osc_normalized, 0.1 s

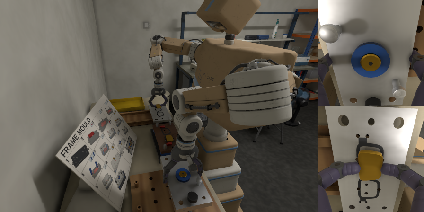R 255 -327 53, 0 0 -100, -100 1 0, 27, tips 0 -23 130, 0 21 130. L 296 281 94, 0 0 -100, 100 0 0, 113, tips 0 65 147, 0 -65 147. Base. Camera 469 676 605, -19 -86 -47, -98 21 0

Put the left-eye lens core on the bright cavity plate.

[-0.001, 0.001, -0.014, 0.000, 0.000, 0.000, 0.81, 0.000, 0.000, 0.000, 0.000, 0.000, 0.000, 0.000, 0.000, 0.000, 0.000, 0.000, 0.000, -0.55, 0.000, 0.000, 0.000, 0.000, 0.000, 0.000, 0.000, 0.000, 0.000]
